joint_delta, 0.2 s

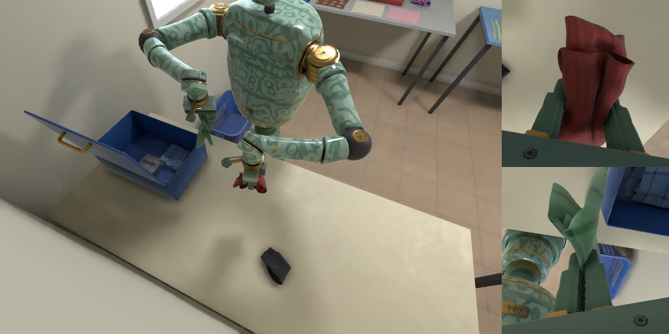R joints 95 14 -89 100 141 -123 88, 374 -28 312, -15 -14 -98, 67 -74 0, 3. L joints 77 56 -81 111 114 -107 32, 427 265 233, 0 -1 -100, -84 -55 1, 33. Torso joints 409. Base. Camera 756 537 960, -43 -36 -83, -66 75 1

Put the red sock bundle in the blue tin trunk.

R500501500501500501501497 L500500500501500500501499 B501495497
